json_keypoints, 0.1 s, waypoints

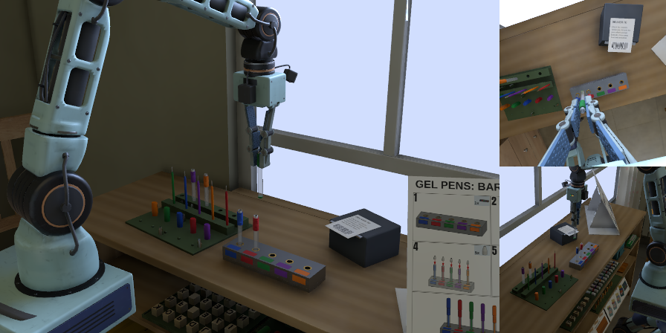R 471 -126 240, 1 0 -100, -10 -100 0, 12. Camera -509 -759 644, 78 52 -34, 56 -83 -1
{"arm": {"points": [470.0, -126.2, 360.3, 472.3, -110.4, 240.3, 469.2, -142.1, 240.3]}}

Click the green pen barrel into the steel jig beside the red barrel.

{"arm": {"points": [443.0, -165.0, 350.3, 444.7, -155.1, 230.3, 441.7, -175.0, 230.3]}}
